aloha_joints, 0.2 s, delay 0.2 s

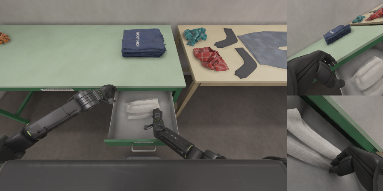R joints 6 13 -52 69 -58 -41 100, 460 -78 632, 38 2 -93, 92 -7 37, 1, tips 12 30 105, 18 43 106, 4 43 107, -11 39 102, -23 40 92. L joints 17 52 -44 125 17 -59 66, 462 161 881, 14 -26 -96, -99 0 -14, 50, tips 13 -8 104, 18 -71 105, 3 -70 105, -10 -71 102, -22 -70 93. Torso joints 755. Base. Head 0 57. Camera 122 1 1412, 54 0 -84, 0 -100 0
[0.302, 0.912, -0.765, 2.190, 0.300, -1.024, 1.151, 0.62, 0.013, -0.008, 0.104, 0.018, -0.071, 0.105, 0.003, -0.070, 0.105, -0.010, -0.071, 0.102, -0.022, -0.070, 0.093, 0.112, 0.229, -0.903, 1.202, -1.013, -0.713, 1.739, 0.01, 0.012, 0.030, 0.105, 0.018, 0.043, 0.106, 0.004, 0.043, 0.107, -0.011, 0.039, 0.102, -0.023, 0.040, 0.092, 0.755, 0.000, 0.000, 0.000, 0.000, 0.999]

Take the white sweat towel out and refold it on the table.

[0.302, 0.912, -0.765, 2.191, 0.299, -1.024, 1.152, 0.61, 0.013, -0.008, 0.104, 0.018, -0.070, 0.105, 0.003, -0.070, 0.105, -0.010, -0.071, 0.102, -0.023, -0.073, 0.092, 0.080, 0.270, -0.891, 1.338, -0.933, -0.758, 1.631, 0.00, 0.018, 0.071, 0.081, 0.015, 0.020, 0.094, 0.004, 0.029, 0.099, -0.011, 0.039, 0.102, -0.023, 0.040, 0.092, 0.755, 0.000, 0.000, 0.000, 0.000, 0.999]
